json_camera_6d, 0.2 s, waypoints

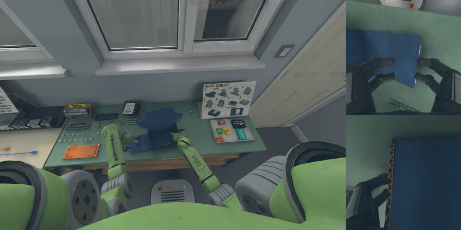R 33 140 920, -15 -14 98, -98 18 -13, 5, tips 18 -13 129, 18 9 126, -18 9 126, -18 -12 129. L -286 217 861, 25 48 84, -94 34 9, 42, tips 18 34 131, 18 -24 129, -18 -25 129, -18 33 131. Base. Camera 859, 0 -56 -83
{"right": {"position": [0.033, 0.140, 0.920], "rotation": [0.160, 0.973, 0.166, -0.975, 0.182, -0.126], "gripper": 0.005, "thumb": [0.018, -0.013, 0.129], "index": [0.018, 0.009, 0.126], "middle": [-0.018, 0.009, 0.126], "ring": [-0.018, -0.012, 0.129]}, "left": {"position": [-0.286, 0.217, 0.861], "rotation": [0.240, 0.807, -0.539, -0.937, 0.338, 0.089], "gripper": 0.042, "thumb": [0.018, 0.034, 0.131], "index": [0.018, -0.024, 0.129], "middle": [-0.018, -0.025, 0.129], "ring": [-0.018, 0.033, 0.131]}, "base": [0.000, 0.000, 0.000]}

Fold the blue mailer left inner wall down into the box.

{"right": {"position": [0.037, 0.145, 0.929], "rotation": [0.146, 0.967, 0.211, -0.978, 0.173, -0.117], "gripper": 0.001, "thumb": [0.018, -0.004, 0.124], "index": [0.018, 0.000, 0.121], "middle": [-0.018, 0.001, 0.122], "ring": [-0.018, 0.003, 0.120]}, "left": {"position": [-0.279, 0.213, 0.858], "rotation": [0.240, 0.804, -0.543, -0.921, 0.366, 0.135], "gripper": 0.031, "thumb": [0.018, 0.031, 0.130], "index": [0.018, -0.028, 0.130], "middle": [-0.018, -0.027, 0.130], "ring": [-0.018, 0.028, 0.130]}, "base": [0.000, 0.000, -0.001]}
